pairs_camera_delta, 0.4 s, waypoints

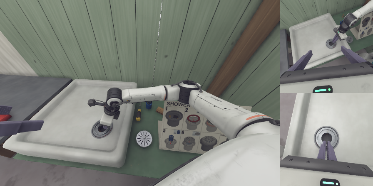R -196 189 541, -37 66 65, 10 -67 74, 7. L -325 65 249, 20 23 95, 94 23 -25, 128. Base. Head -25 42. Camera 620, 0 -74 -67

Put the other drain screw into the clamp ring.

R: position x=+0 y=+4 z=+4 rotation rx=+0.1 ry=+0.2 rz=-0.3 grip=-7 | L: position x=+1 y=+0 z=-1 rotation rx=-0.2 ry=+0.6 rz=+0.6 | base forward=+0 left=+0 turn_left=+0.0 | head pan=+0.2 tilt=-0.1
